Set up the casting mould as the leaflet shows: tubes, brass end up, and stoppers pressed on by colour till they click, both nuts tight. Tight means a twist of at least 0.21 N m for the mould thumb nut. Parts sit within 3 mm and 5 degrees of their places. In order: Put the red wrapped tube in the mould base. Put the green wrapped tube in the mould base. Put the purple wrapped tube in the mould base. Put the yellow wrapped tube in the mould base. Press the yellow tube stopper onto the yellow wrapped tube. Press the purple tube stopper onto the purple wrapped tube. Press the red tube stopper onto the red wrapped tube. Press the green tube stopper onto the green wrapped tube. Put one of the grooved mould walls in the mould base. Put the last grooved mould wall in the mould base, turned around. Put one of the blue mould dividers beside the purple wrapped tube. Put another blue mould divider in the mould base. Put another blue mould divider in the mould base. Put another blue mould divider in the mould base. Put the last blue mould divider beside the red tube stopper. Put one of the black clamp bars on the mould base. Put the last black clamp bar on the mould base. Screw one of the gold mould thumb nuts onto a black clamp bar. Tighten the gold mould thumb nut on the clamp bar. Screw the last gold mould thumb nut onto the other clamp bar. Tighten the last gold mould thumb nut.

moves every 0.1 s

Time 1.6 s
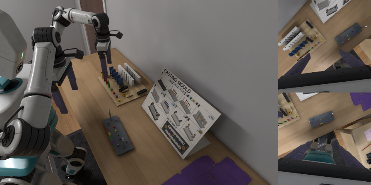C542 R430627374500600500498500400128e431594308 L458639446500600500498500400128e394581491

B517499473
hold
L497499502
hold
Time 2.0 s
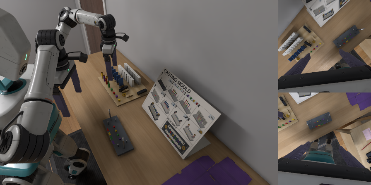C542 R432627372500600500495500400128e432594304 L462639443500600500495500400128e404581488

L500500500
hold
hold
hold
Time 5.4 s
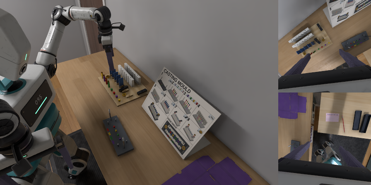C542 R432633300500600500415500447128e387600251 L459634462506600506515505401128e392581494

L489494537502489497500e476503511
L486495539502489498500e475505511
L484497539501488498500e474507511
L483499538501487498500e473510512
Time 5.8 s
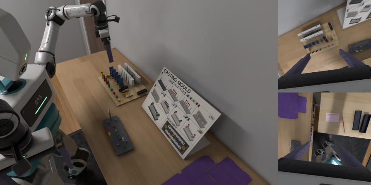C542 R432633300500600500415500447128e387600251 L453632479509599508533505406128e381584499

L481502538500487498500e474512512
L479505536499488499500e474515512
L478508533499488500500e476518512
L479512530498489500500e479520511
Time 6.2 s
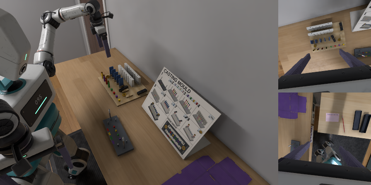C542 R432633300500600500415500447128e387600251 L444635494509599508550502413128e369591505

L480515526497490500500e480522511
L481517522497491501500
L483520519497492502500
L486522514496493502500e491526510
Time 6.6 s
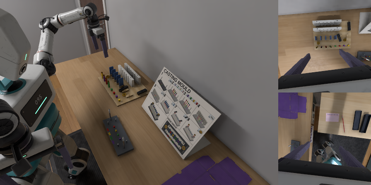C542 R432633300500600500415500447128e387599251 L436643504508600503561497421128e361602509

L489522510496495502500e495528510
L492522506497496502500e498526508
L494521503497497502500e501525507
L497520500498499502500e505526507
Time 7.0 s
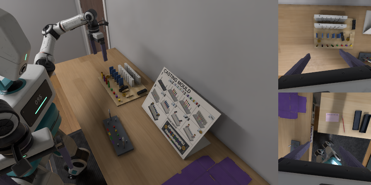C542 R432633300500600500415500447128e387599251 L433653506506600497565494424128e359614513

L499519498498500502500e507521505
L501517496499500502500e509518504
L503515495499500502500e511518504
L504513494500501502500e512515503
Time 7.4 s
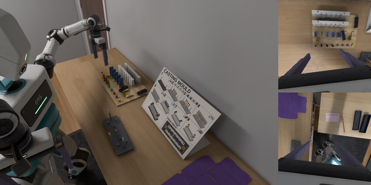C542 R432633300500600500415500447128e387599251 L433660504503600495565494424128e362623515

L505510494500502502500e512514503
L505508494501502501500e513511502
L506506494501502501500e511509502
L505505495502502501500e511507501
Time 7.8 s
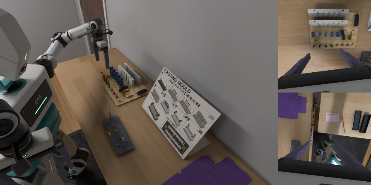C542 R432633300500600500415500447128e387599251 L436664501501600496563497422128e368628516

L505504496e509505501
L504503496501502500500e508504501
L504502496501502500500e507503501
L503501497502501500500
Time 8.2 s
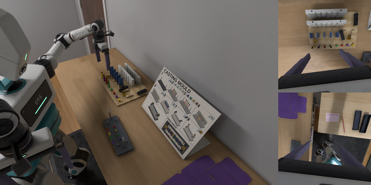C542 R432633300500600500415500447128e387599251 L438665500500600499561499420128e371630516

L503501498
hold
hold
L500500500500501500500
hold
